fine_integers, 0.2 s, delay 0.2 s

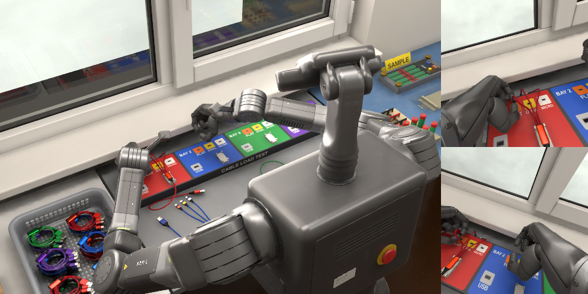R 611 -49 95, 13 41 -90, 99 -1 14, 5, tips 17 32 107, 18 62 108, 7 43 74, -10 40 66, -21 39 59. L 624 114 43, 13 -41 -90, -99 -10 -9, 0, tips 16 -38 107, 19 -54 109, 7 -45 63, -10 -43 56, -22 -42 51. Base. Camera -482 551 1160, 64 -39 -67, -52 -85 0
61107,-4851,9515,-20254,-20624,-5824,518,1732,3220,10661,1802,6159,10786,666,4317,7385,-967,3992,6572,-2139,3896,5919,62399,11363,4323,21105,-19387,5617,0,1607,-3809,10656,1884,-5385,10859,679,-4493,6311,-1013,-4300,5599,-2229,-4211,5095,0,0,0

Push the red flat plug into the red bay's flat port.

61086,-4872,9492,-20261,-20626,-5814,464,1741,3225,10694,1739,6189,10816,664,4306,7350,-970,3996,6588,-2117,3896,5921,62376,11359,3765,21010,-19285,5820,0,2198,-6498,8403,2524,-2818,8485,677,-4427,6362,-1022,-4318,5585,-2193,-4214,5085,-16,2,-1
